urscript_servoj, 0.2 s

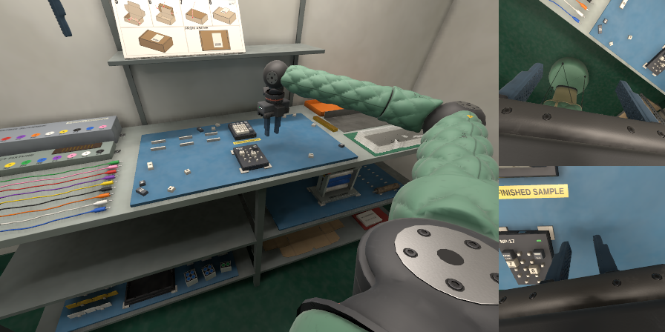R joints 76 83 -69 109 91 -97 35, 640 -596 78, 0 0 -100, -16 -99 0, 34. L joints 125 25 -88 97 -57 101 -104, 641 -27 436, 0 0 -100, 0 -100 0, 110. Torso joints 488. Base. Camera 128 -60 462, 62 -51 -60, -64 -77 0
servoj([1.3350, 1.4507, -1.2065, 1.9052, 1.5855, -1.6972, 0.6141]) # right
rq_move(176) # right
servoj([2.1776, 0.4447, -1.5344, 1.7009, -0.9876, 1.7706, -1.8123]) # left
rq_move(0) # left
set_torso([0.488])
set_base([0.000, 0.000, 0.0000])

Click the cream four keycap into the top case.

servoj([1.3167, 1.4847, -1.1953, 1.8298, 1.5743, -1.6854, 0.4350]) # right
set_base([0.000, 0.000, 0.0001])
